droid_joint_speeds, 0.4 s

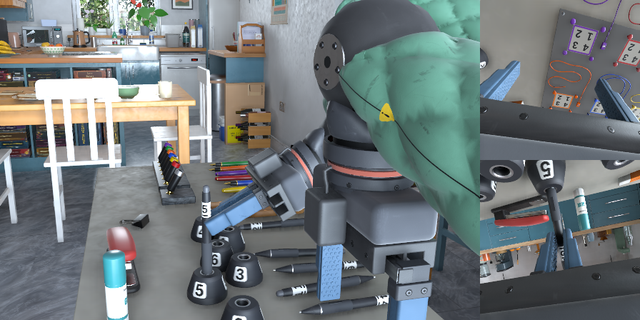R joints -46 125 34 131 24 -54 106, 762 -301 106, 88 0 -48, 0 100 0, 11. L joints 78 23 -64 107 84 -113 81, 693 -31 118, 0 0 -100, 0 100 0, 110. Torso joints 465. Camera 869 287 345, -22 -94 -25, -97 23 1

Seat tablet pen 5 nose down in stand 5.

[0.00, 0.00, 0.00, 0.00, 0.00, 0.00, 0.00, 0.71, 0.00, 0.00, 0.00, 0.00, 0.00, 0.00, 0.00, 0.00, 0.000]
